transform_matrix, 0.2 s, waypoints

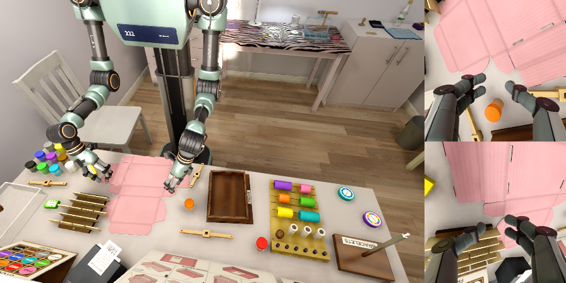R 524 -143 76, 16 36 -92, -17 93 34, 30, tips 0 -24 146, 12 23 147, -12 23 147. L 511 163 87, 22 -30 -93, -88 35 -32, 30, tips 0 24 146, 12 -23 147, -12 -23 147. Base. Camera 905 373 817, -66 -10 -74, -16 99 1
right matrix: -0.974 -0.165 0.158 0.524 -0.098 0.927 0.362 -0.143 -0.206 0.336 -0.919 0.076; gripper: 0.030; thumb: 0.000 -0.024 0.146; index: 0.012 0.023 0.147; middle: -0.012 0.023 0.147
left matrix: -0.422 -0.880 0.217 0.511 -0.887 0.351 -0.301 0.163 0.189 -0.319 -0.929 0.087; gripper: 0.030; thumb: 0.000 0.024 0.146; index: 0.012 -0.023 0.147; middle: -0.012 -0.023 0.147
base: 0.000 0.000 0.000

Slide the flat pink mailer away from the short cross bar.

right matrix: -0.973 -0.165 0.159 0.524 -0.098 0.927 0.362 -0.143 -0.207 0.336 -0.919 0.076
left matrix: -0.537 -0.812 0.231 0.512 -0.830 0.458 -0.319 0.161 0.153 -0.363 -0.919 0.077
